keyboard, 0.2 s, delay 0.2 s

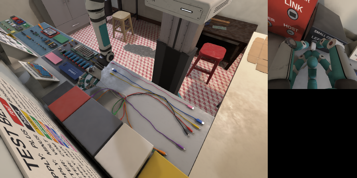R -338 624 490, -60 46 -65, -52 39 76, 21, tips 0 -29 146, 28 -9 147, 3 5 144, 12 -17 93, -10 -3 147. Base. Camera 669, -2 80 60, 100 3 0

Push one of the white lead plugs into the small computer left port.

> x1 middle -2 0 0 little 2 1 -1
